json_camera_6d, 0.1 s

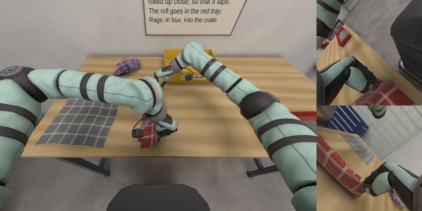R 3 -95 568, -18 60 78, -98 -11 -14, 0, tips 13 28 105, 18 38 104, 4 38 105. L 16 104 419, -24 60 77, -97 -15 -19, 0, tips 12 -26 103, 18 -36 103, 4 -35 104. Base. Head 0 42. Camera 467, 0 -61 -79
{"right": {"position": [0.003, -0.095, 0.568], "rotation": [-0.002, 0.790, -0.613, -0.984, -0.112, -0.141], "gripper": 0.000, "thumb": [0.013, 0.028, 0.105], "index": [0.018, 0.038, 0.104], "middle": [0.004, 0.038, 0.105]}, "left": {"position": [0.016, 0.104, 0.419], "rotation": [-0.003, 0.788, -0.615, -0.971, -0.151, -0.188], "gripper": 0.000, "thumb": [0.012, -0.026, 0.103], "index": [0.018, -0.036, 0.103], "middle": [0.004, -0.035, 0.104]}, "base": [0.000, 0.000, 0.000], "head": [0.001, 0.734]}

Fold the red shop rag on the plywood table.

{"right": {"position": [0.016, -0.088, 0.576], "rotation": [-0.002, 0.789, -0.614, -0.977, -0.134, -0.168], "gripper": 0.000, "thumb": [0.016, 0.057, 0.091], "index": [0.015, 0.021, 0.094], "middle": [0.004, 0.028, 0.099]}, "left": {"position": [0.030, 0.111, 0.428], "rotation": [-0.003, 0.793, -0.609, -0.959, -0.175, -0.222], "gripper": 0.000, "thumb": [0.015, -0.050, 0.093], "index": [0.015, -0.021, 0.094], "middle": [0.004, -0.028, 0.099]}, "base": [0.000, 0.000, 0.000], "head": [0.001, 0.734]}
